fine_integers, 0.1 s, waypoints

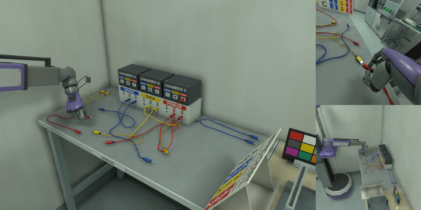R 590 140 812, 24 -17 -96, -60 -80 -1, 0, tips 18 36 103, 19 60 104, 7 33 73, -8 29 66, -17 31 58. Base. Camera 95 -850 1423, 62 63 -46, 70 -71 -2
59000,13991,81201,28690,-9601,4353,0,1793,3599,10348,1912,6000,10408,680,3305,7269,-784,2883,6615,-1664,3095,5834,0,0,0

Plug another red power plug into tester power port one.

63027,9934,85229,29698,-6972,4914,0,1802,3726,10248,2012,5499,10207,680,3311,7289,-809,2900,6426,-1591,3104,5993,5,-27,0
